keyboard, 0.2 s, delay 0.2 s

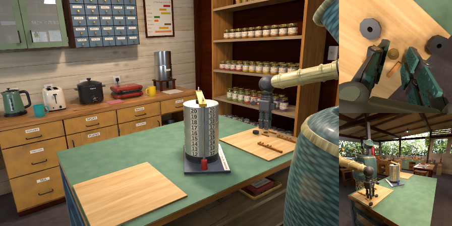R 508 475 1328, 0 100 0, 63 0 78, 31. Camera 529, -2 27 96, 100 6 0

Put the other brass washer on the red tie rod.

> a4 f11 w2
